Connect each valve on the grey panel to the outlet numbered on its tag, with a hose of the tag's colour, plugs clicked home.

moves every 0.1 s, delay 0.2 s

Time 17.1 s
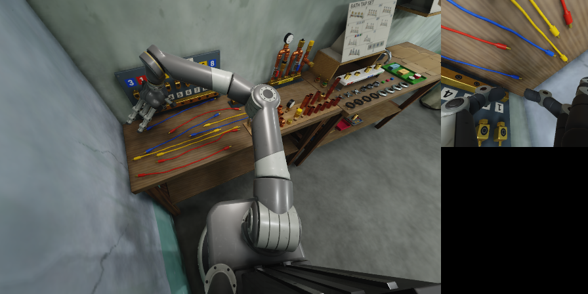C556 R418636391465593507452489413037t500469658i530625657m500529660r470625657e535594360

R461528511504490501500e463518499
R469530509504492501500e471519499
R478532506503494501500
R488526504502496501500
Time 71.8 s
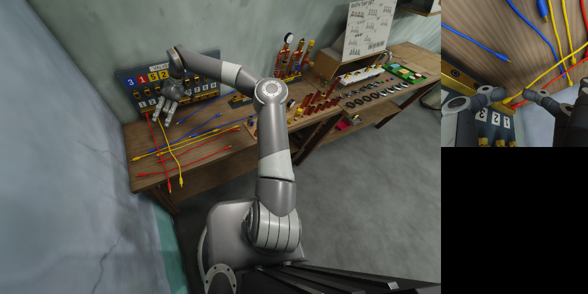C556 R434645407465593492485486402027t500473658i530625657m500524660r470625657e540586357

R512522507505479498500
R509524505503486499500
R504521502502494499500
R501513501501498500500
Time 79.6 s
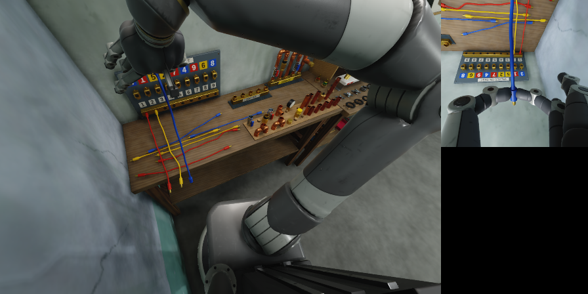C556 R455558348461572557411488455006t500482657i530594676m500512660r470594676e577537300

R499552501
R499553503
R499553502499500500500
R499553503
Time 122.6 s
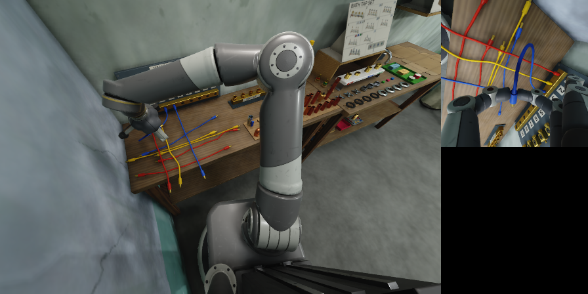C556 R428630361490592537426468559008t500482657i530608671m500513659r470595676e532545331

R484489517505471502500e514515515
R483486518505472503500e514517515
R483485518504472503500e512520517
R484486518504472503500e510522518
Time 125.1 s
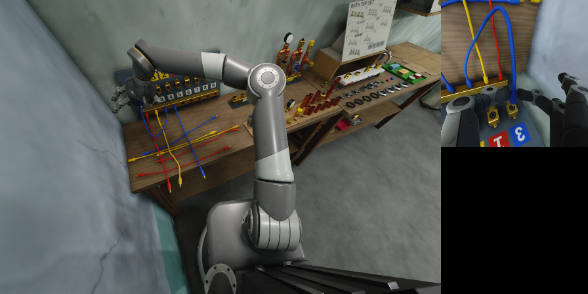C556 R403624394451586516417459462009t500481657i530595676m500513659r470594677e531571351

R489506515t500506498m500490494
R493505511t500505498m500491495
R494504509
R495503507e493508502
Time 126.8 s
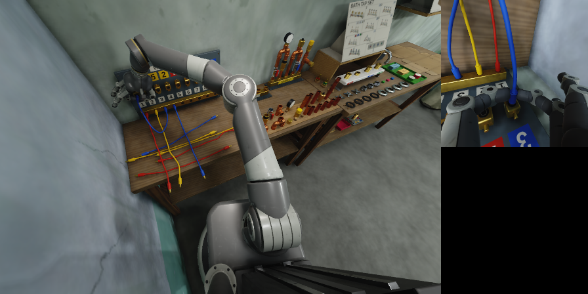C556 R395628408452587510417459461008t500481657i530595677m500513659r470594677e514580354

R495501514
R495501511
hold
hold
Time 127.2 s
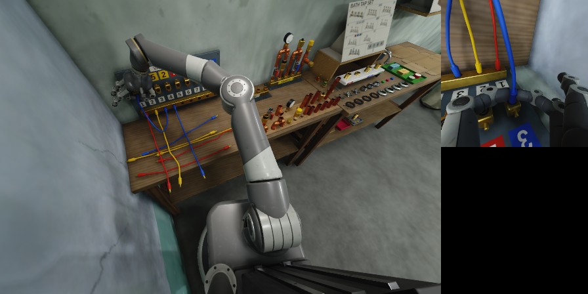C556 R394628409452587510417459461008t500481657i530595677m500512658r470594677e512581354

R497501506t500509496m500486493
R499501502t500503499m500495498
R499501501t500499500m500501500
Rt500498500m500501500
R499501502t500497500m500502500
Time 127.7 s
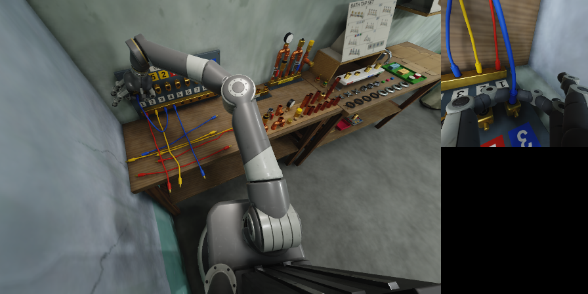C556 R394628409452587511418459461008t500481657i530595677m500513658r470594677e513580353

Rt500496500m500503500
Rt500496501m500503500
Rt500498500
Rt500500501i500512493m500504500r500513494
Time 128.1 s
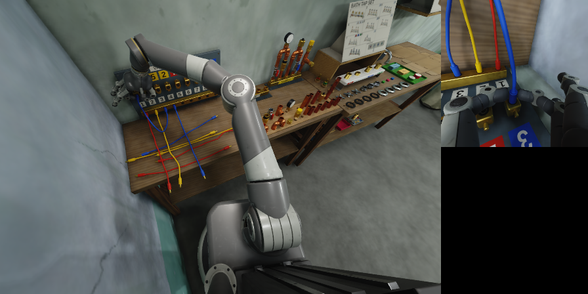C556 R394628409452587511418459461014t500478657i530595677m500515659r470594677e513580353

Ri500517491m500504501r500517491
Ri500517490r500517490
R500499499i500516489m500502501r500513491
Ri500514490r500512491
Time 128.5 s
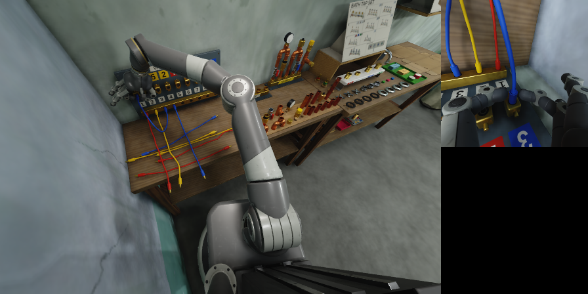C556 R394628409452587511417459461020t500476657i530604672m500519659r470605672e513580353

Ri500511492r500510492
Rr500507494
Ri500502498
R501499498t500497500m500503500r500502498
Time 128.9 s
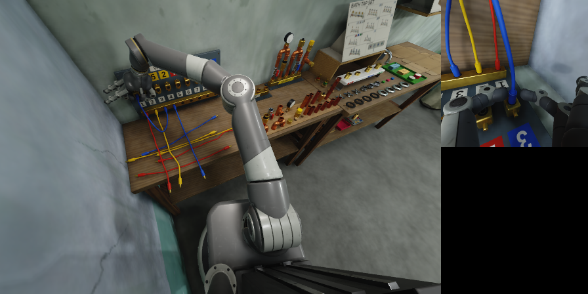C556 R394628408452587511418459461021t500476658i530623659m500521660r470621661e513580353

R503498494i500503497
R506495488r500502498
R509491483t500499500
R513485478500500499500e519485497
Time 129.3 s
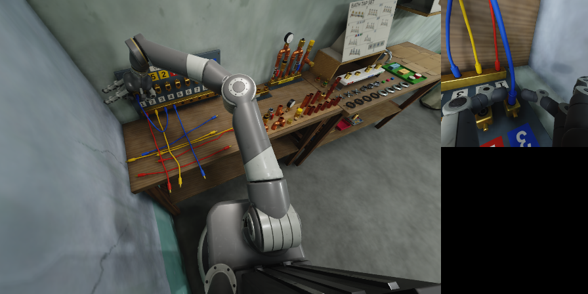C556 R395628407452587511417459461025t500475658i530622660m500523660r470623659e514580353

R517477474501500497500r500503497e521479493
R519474471501504496500e519473489
R519478468500509496500
R518487466499516497500
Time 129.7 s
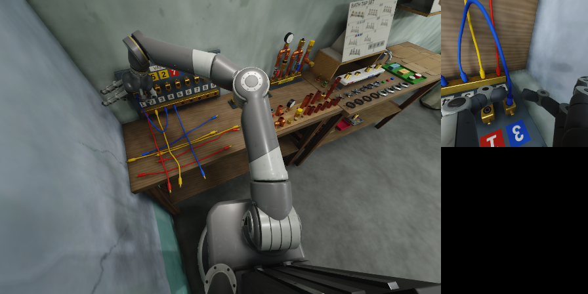C556 R400621398454588512417461460027t500474658i530622659m500524660r470622659e523573351

R518496464498523497500r500504496
R518501462497526497500e509472479
R518503462497528497500e504474479
R518504463497528498500
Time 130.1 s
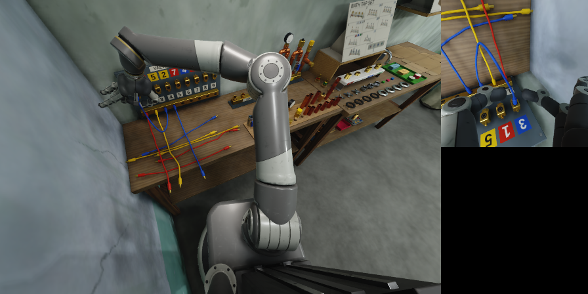C556 R409615383462590522408465482027t500473658i530622659m500524660r470622659e531559343

R517504463497528499500
R516506466496528499500
R514509470496528499500
R512511472496528499500e488490487
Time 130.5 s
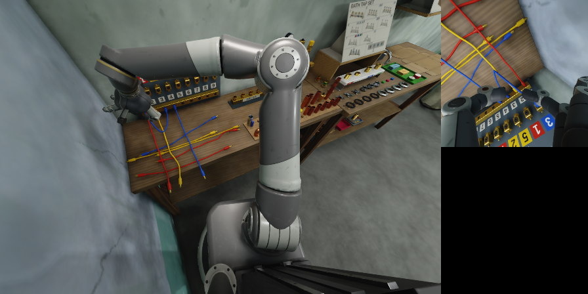C556 R417617367475592532409467524027t500473658i530622659m500524660r470622659e532547333

R512512473496528500500e488494490
R512513474496528500500e488494490
R513513474496528500500e488494491
R512512474497528501500e490495493
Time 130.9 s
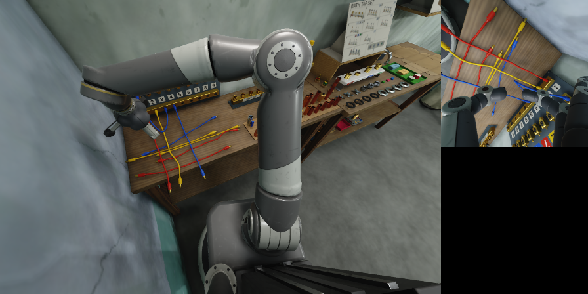C556 R423622354490593534427470562027t500473658i530622659m500524660r470622659e528541326

R512512474497528501500e491497495
R513513474497528501500e492498496
R512513474497528502500e494498496
R512512474498528502500e495499497
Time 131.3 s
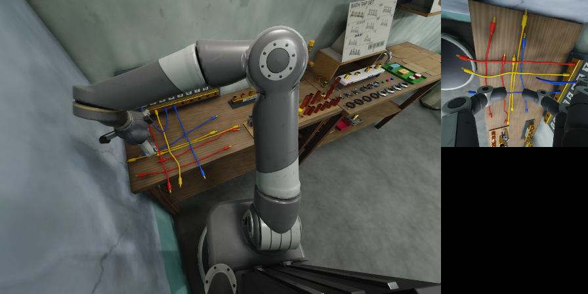C556 R429627342503595531461472588027t500473658i530622659m500524660r470622659e523539323

R512512474498527502500
R512513475498528503500
R512514476498528503500
R511516477499528503500e498502503
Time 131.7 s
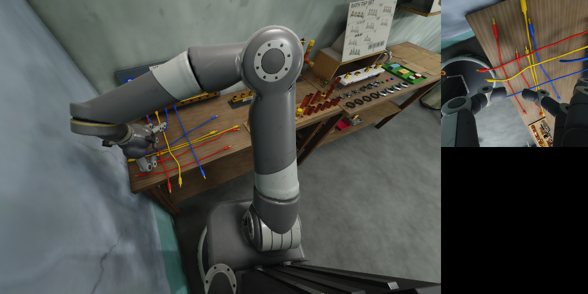C556 R435633331512596525503475597027t500473658i530622659m500524660r470622659e521539321

R509518481499528503500e497504506
R507520484499528503500e497505506
R507522485500528503500e497505506
R507522485501528503500e497505506
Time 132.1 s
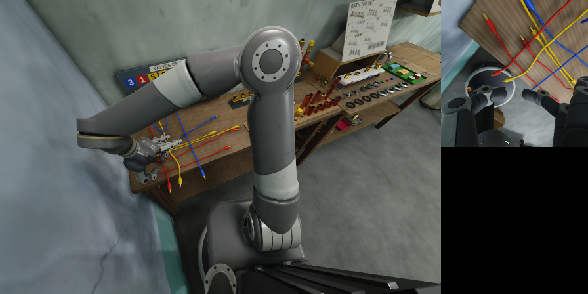C556 R439640321516597517545477586027t500473658i530622659m500524660r470622659e520539322

R507522485501528503500
R506524487501524503500
R505527490501519503500
R503525494500513502500
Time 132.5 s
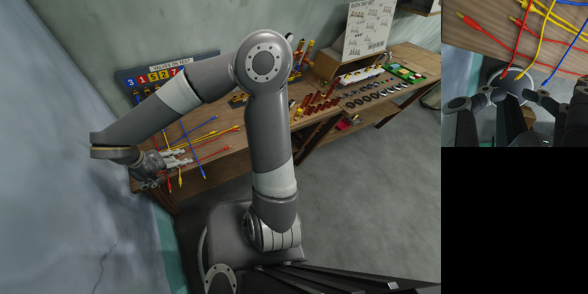C556 R442650314518598511578479559027t500473658i530622659m500524660r470622659e518541324

R501520497500506501500e493510510
R501513499
hold
R500501500
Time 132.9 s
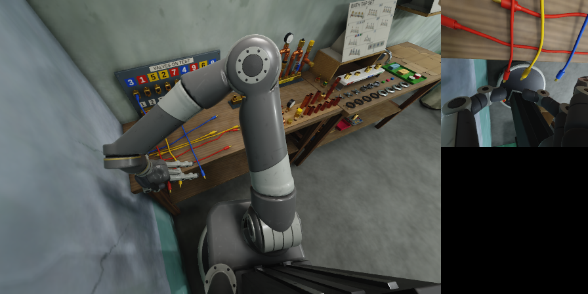C556 R444661310518598508589481541027t500473658i530622659m500524660r470622659e515545327

R500500500
hold
hold
hold
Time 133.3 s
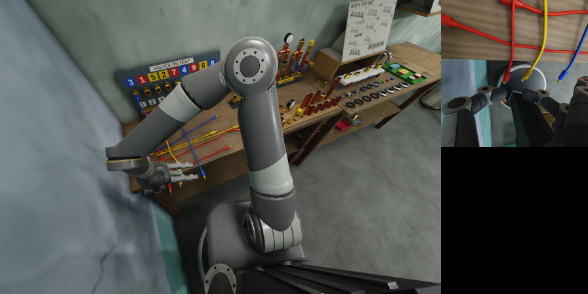C556 R444663310517598508589481541027t500473658i530622659m500524660r470622659e514545328

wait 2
R497506501500504500500
R494513502501508501500
R492519502502511502500
R492521503502512502500
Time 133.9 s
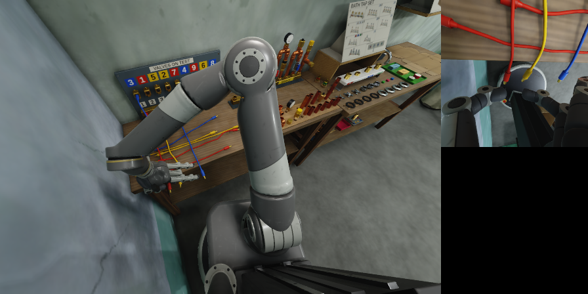C556 R443664311517598508590481539027t500473658i530622659m500524660r470622659e513546329

R494520505501508502500
R497517506501504501500
R500513505e497509507
R500509504
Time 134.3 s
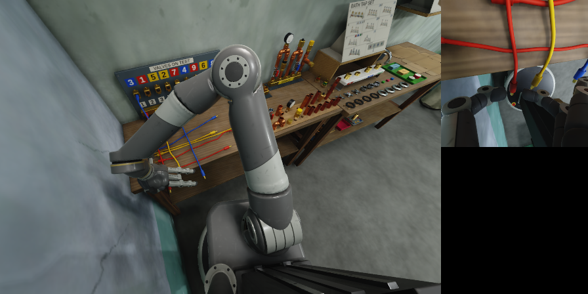C556 R440673312516598507595482525027t500473658i530622659m500524660r470622659e508550331

R500504503
hold
hold
hold
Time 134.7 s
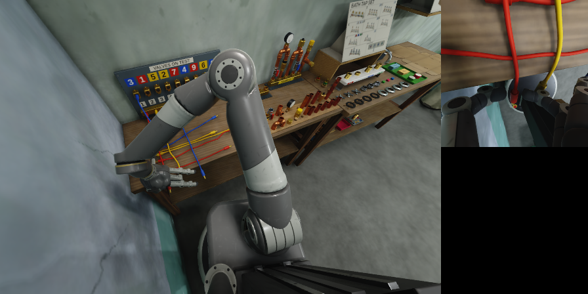C556 R440676314516598508596482523027t500473658i530622659m500524660r470622659e507553333

hold
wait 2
R500501500497498499500t500505500i500502498m500495500r500503498
R500501500495496499500
R500501501496497499500
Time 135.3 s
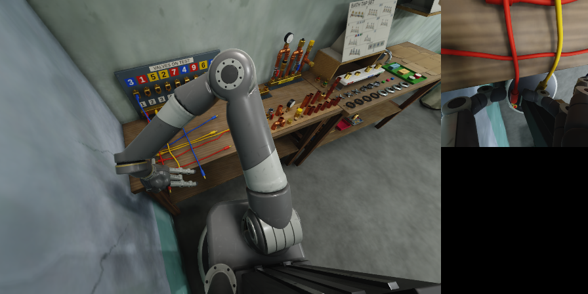C556 R440676314516598507596482524027t500474658i530622659m500524660r470622659e507553333

Rt500503500i500503497m500495500
Rt500503500
Rt500503500m500495500
Rt500504500m500495500
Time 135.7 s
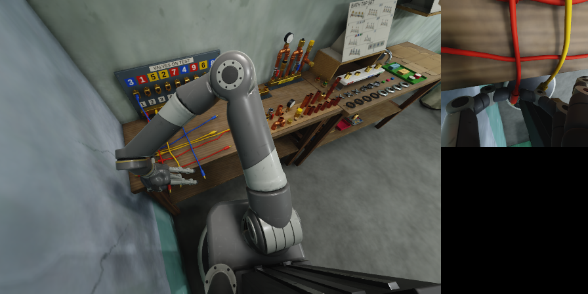C556 R440677314518598503594482528016t500478658i530621660m500518660r470624657e507555335

Rt500501500m500500501
R501496500t500503497i500502498m500494496r500497502
R501492500t500508495i500499501m500486491r500493506
R500484500t500511493i500495504m500480487r500492506
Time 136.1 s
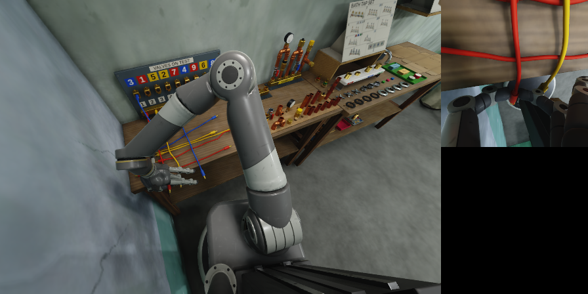C556 R440677314518598503594482528012t500480658i530621661m500516661r470624657e507555335

R500475500500499500500i500493505m500482489r500492506
R500465502499494499500t500512494i500492506m500482490r500492506e513485490
R500457505499488498500t500511495i500492505r500492505e514484489
R500453508499480497500i500492505r500492505e514482486
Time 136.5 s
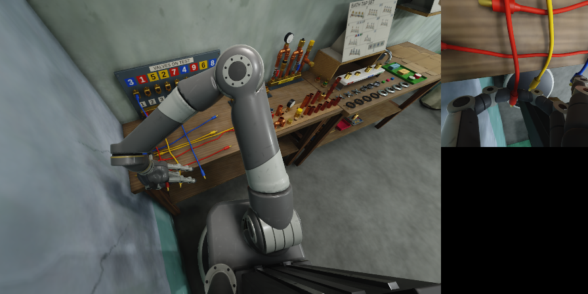C556 R440668314517598504594482530007t500482656i530614666m500513658r470615664e510550332

R500451510498474496500i500493504r500492505e513482483
R500450511498471496500i500493504r500492504e512483482
R499450511499470496500i500493504r500493504e510484482
R499452512500471495500i500494503r500493504e508485482
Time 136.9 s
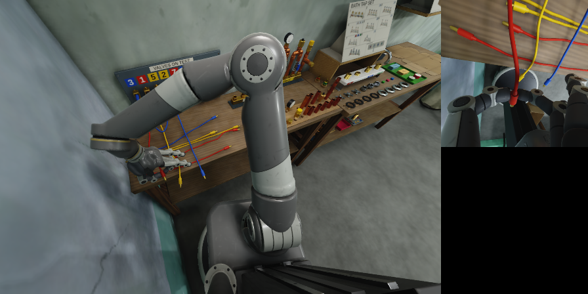C556 R440647318519598507579480558007t500482656i530605671m500513659r470606670e517543326

R499458513500471495500e506487483
R498471516500470495500i500497501r500494503e504492489
R497484519501471495500i500497501e501498496
R495493522502471496500e501500500
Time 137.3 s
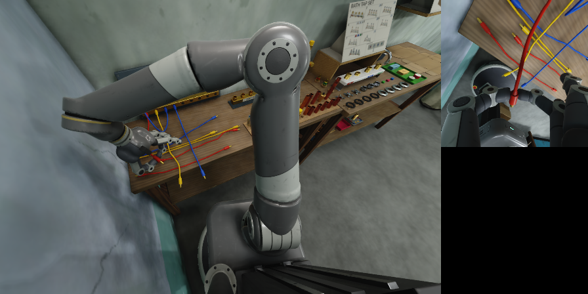C556 R440627324520597516544477587007t500482656i530598675m500513659r470598674e521536318

R494499522502471496500e502501502
R495500522502471497500e504501503
R495500522503471497500e507501503
R495499522503471497500e509501504
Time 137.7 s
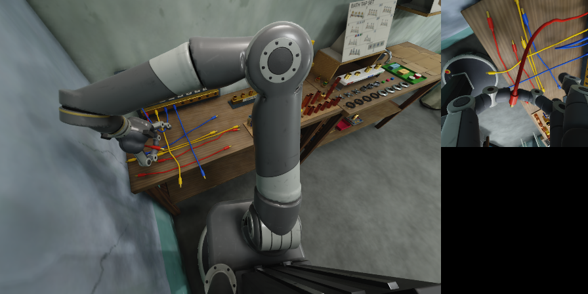C556 R437625333516595526500474596007t500482656i530596676m500513659r470595676e522536318

R494498522503471498500e512501504
R494497523504471499500i500499501m500481489e516501504
R496496522504471499500e518503506
R495496522504471499500
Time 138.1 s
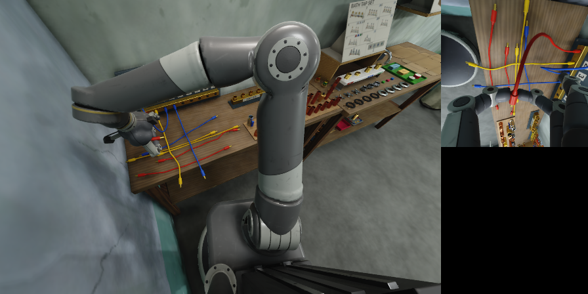C556 R435624343506593535457471585007t500482656i530596676m500513659r470595676e526537319

R495496523504471500500
R495496523504471500500
R495495524504471501500e525513516
R493495527504471501500e525518520
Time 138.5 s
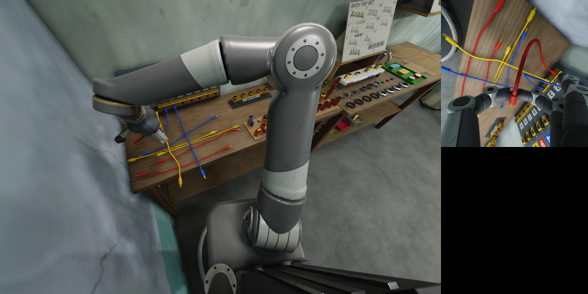C556 R432622354490591540424467556007t500482656i530595677m500513659r470595676e534538323

R492495530503471502500e523521522
R490495533503471502500e521524523
R490495534504471502500e518528525
R489495534503471503500e515532526
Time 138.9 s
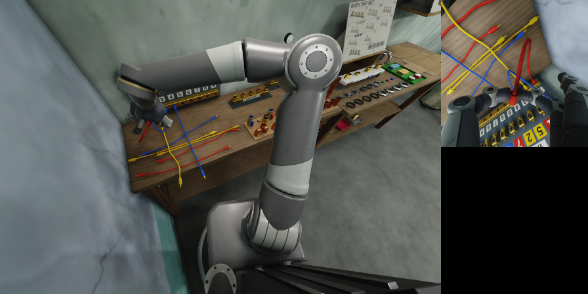C556 R428620366471589536408464515007t500482656i530595677m500513659r470595676e545545331

R489495534502473503500e510534526
R490498534502477503500
R489503532502482503500
R488509530502490502500
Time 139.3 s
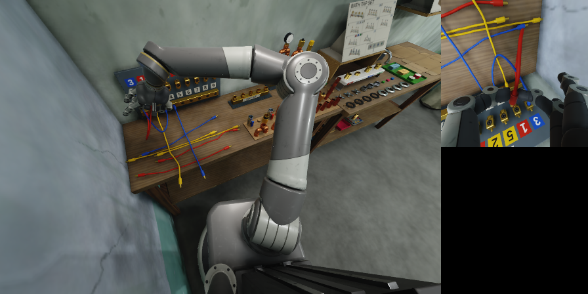C556 R423618381455586523412461475007t500482656i530595677m500513659r470595676e550559342

R488512527501496501500
R490511520
R494507514
R497503507
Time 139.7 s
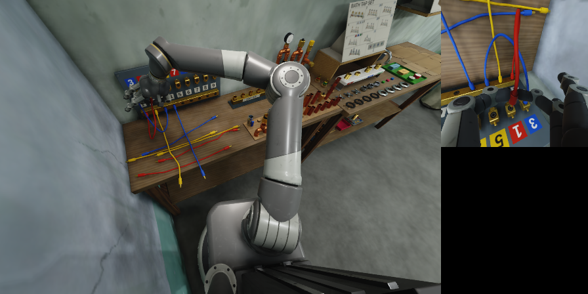C556 R418622394450585518417459462007t500482656i530595677m500513659r470595676e547569349

hold
hold
hold
hold
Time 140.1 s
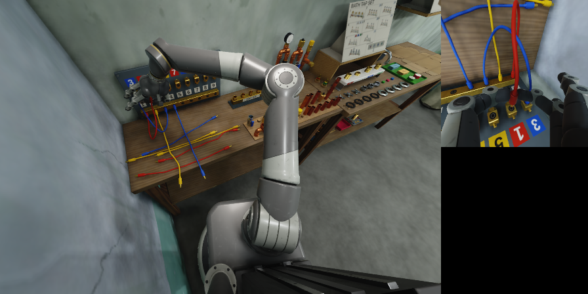C556 R417624396450585518417459462007t500482656i530595677m500513659r470595676e544570350

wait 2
R497502506500499499500e494507504
R493504514499497499500
R490507521498495499500
R489507524499494500500
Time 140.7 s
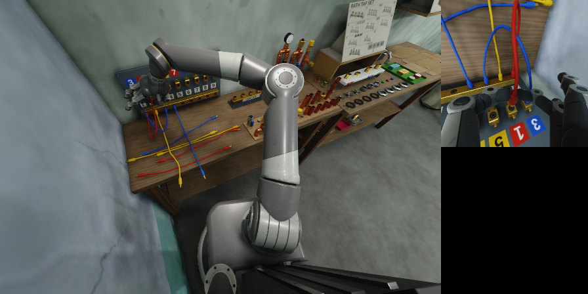C556 R416623398450585518417460462007t500482656i530595677m500513659r470595676e543571351

R489507520499496500500
R490507516
R491505511
R493504508501500500500
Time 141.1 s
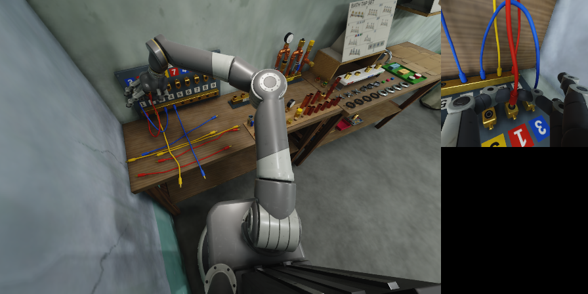C556 R412627406450586512420459457007t500482656i530595677m500513659r470595676e534577354

R495503507
R496502506
R497500505
R498499506
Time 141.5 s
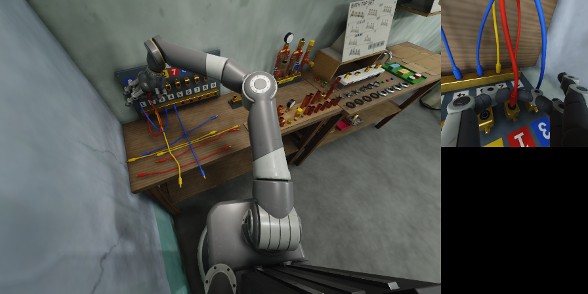C556 R408629411450586512420460456007t500482656i530595677m500513659r470595676e529579355

R498499507
R498499507
R499500504
hold
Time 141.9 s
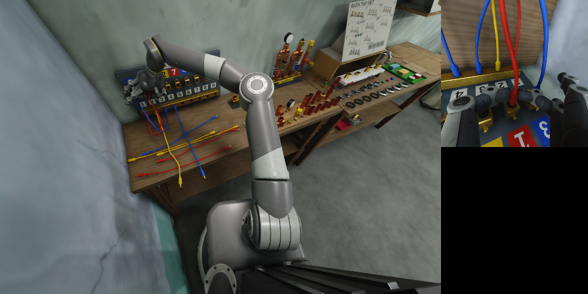C556 R407629413450586512420460456007t500482656i530595677m500513659r470595676e527580355

hold
R499500505
R498500507
R497500509
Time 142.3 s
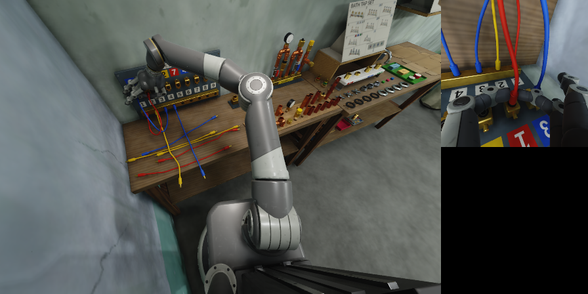C556 R407629413450586512420460456007t500482656i530595677m500513659r470595676e526580355

R496500511
R496500512
R496500513
hold
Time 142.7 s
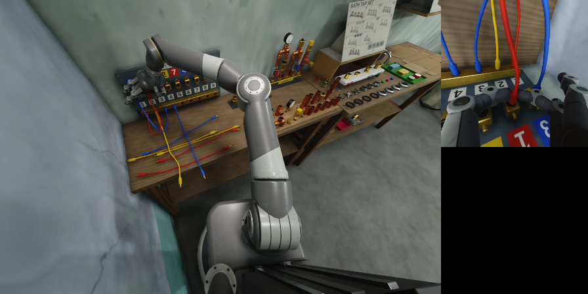C556 R406629414450586512420459457007t500482656i530595677m500513658r470595676e525581356

hold
hold
R499499505t500506498m500490496
R500499501t500500501m500499500
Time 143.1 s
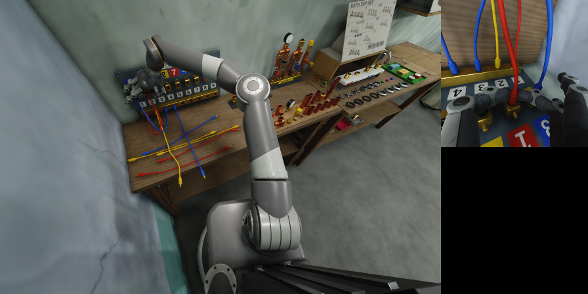C556 R406629415450586512420459456007t500482656i530595677m500513658r470595676e524581356

R500500501t500498500m500501500e499503501
Rt500497499m500502499
Rt500497499m500503499
Rt500496500
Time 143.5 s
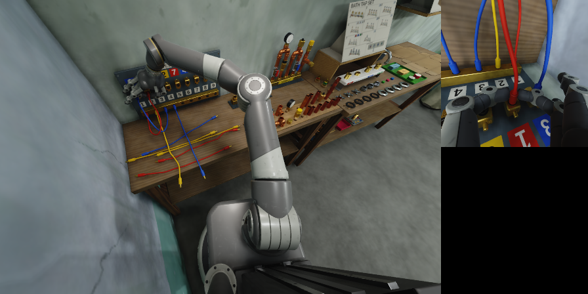C556 R407629414450586513420460456011t500480657i530595677m500515659r470595676e526581355

Rm500502500
Rt500499501i500511494m500504501r500511494
R501499499t500498501i500517491m500506501r500520489
R502498496t500497501i500517490m500506501r500520488
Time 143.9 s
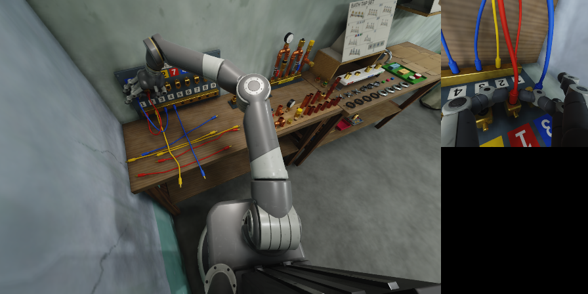C556 R406629415450586512420460456017t500477656i530595677m500517658r470595676e525581355

R504496492i500515490m500504501r500514491
R507493486t500498501i500510492r500511492
R510489480i500510492r500509493
R515481476501500498500i500505496
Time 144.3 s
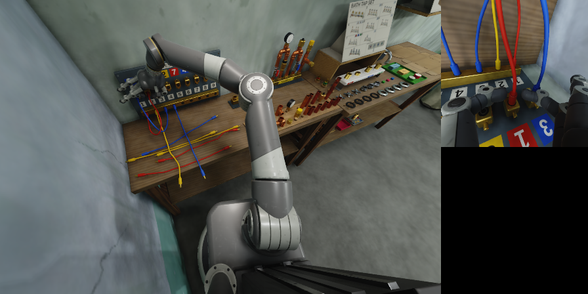C556 R408628412450586513420460456025t500474657i530616664m500523659r470617663e527580355

R519475475501500497500
R525476479501504496500i500504496e522476487
R533482485501509495500r500501499e525476485
R542490494501515495500e529475482
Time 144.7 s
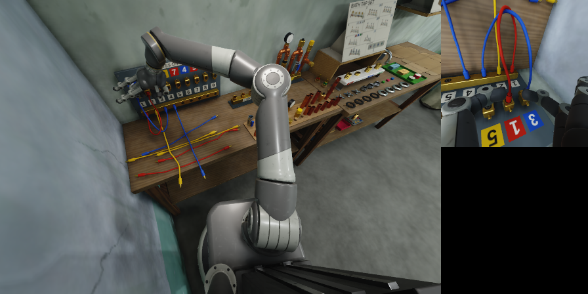C556 R415619402453587515418463456027t500473658i530622659m500523660r470624658e536572352

R547498500500520495500e529477481
R549504502500522495500
R548507502500523495500
R545511499499524495500
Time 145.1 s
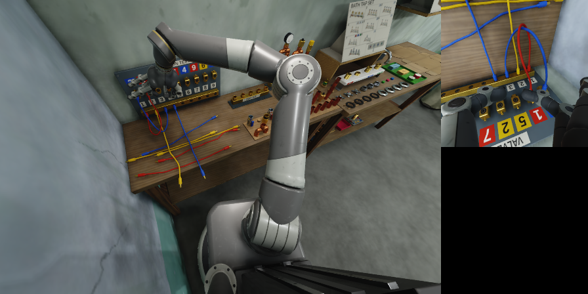C556 R434616400464589527407469479027t500473658i530625657m500523660r470625657e548561344

R543516497498526494500e508483482
R541520496498527494500e503485485
R540521495498527494500e499486487
R541520495497527494500e497488489
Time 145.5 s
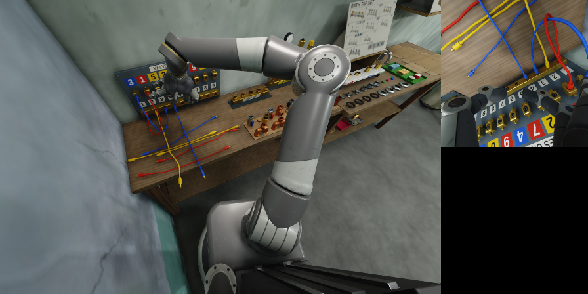C556 R454622399483592536404476516027t500473658i530625657m500523660r470625657e556552335

R540521494496528495500e496491492
R537524493496528495500e495495496
R533527492496527495500e493499501
R526532489496527496500e491504507
